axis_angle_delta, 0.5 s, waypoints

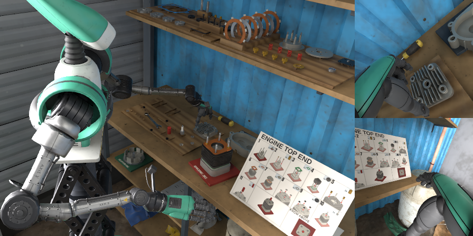R 383 -292 166, 51 29 -81, 84 -38 39, 96, tips 15 -21 118, 21 115 119, 4 116 120, -12 116 116, -28 111 97. L 558 408 87, 0 2 -100, -82 -57 -2, 62, tips 15 6 125, 14 -99 126, 6 -44 74, -10 -40 66, -21 -39 60. Base. Camera 184 -1098 1038, 13 84 -52, 99 -12 5

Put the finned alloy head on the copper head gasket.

right position: 0.0 0.0 0.0; gripper: 9.6; thumb: 0.0 0.0 0.0; index: 0.0 0.0 0.0; middle: 0.0 0.0 -0.1; ring: 0.0 0.0 0.0; little: 0.0 0.2 -0.1
left position: 0.3 1.7 -1.9; rotation: 0.59 -0.68 0.44 0.4; gripper: 6.2; thumb: 0.0 0.0 0.0; middle: 0.0 0.0 0.0; ring: 0.0 0.0 0.0; little: 0.0 0.0 0.0
